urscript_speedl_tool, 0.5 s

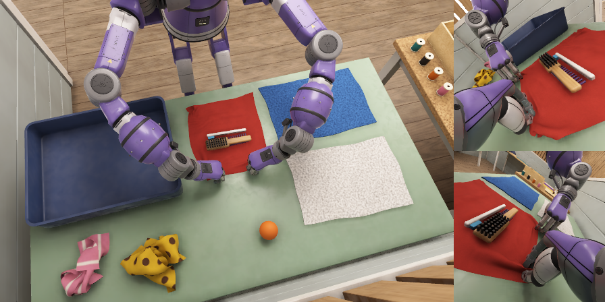R -48 1025 316, 0 100 0, 98 0 18, 6, tips 15 35 124, 21 56 126, 4 57 125, -13 57 122. L 116 1028 355, 0 100 0, 96 0 27, 0, tips 15 -50 118, 21 -55 123, 4 -53 122, -13 -56 122. Base. Camera 1040, 1 93 37, 100 -1 0

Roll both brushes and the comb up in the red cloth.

speedl(in_tool([0.000, 0.007, 0.000, 0.00, 0.00, 0.00]), a=5) # right
rq_move(255) # right
set_thumb([0.000, 0.007, 0.001]) # right
set_index([0.000, -0.011, -0.001]) # right
set_middle([0.000, -0.012, 0.000]) # right
set_ring([0.000, -0.014, 0.000]) # right
speedl(in_tool([0.000, -0.007, -0.001, 0.00, 0.00, 0.00]), a=5) # left
rq_move(255) # left
set_thumb([0.001, -0.006, -0.002]) # left
set_index([-0.001, 0.005, -0.002]) # left
set_middle([0.000, 0.005, 0.000]) # left
set_ring([0.000, 0.005, 0.000]) # left
set_base([0.000, 0.000, 0.000])
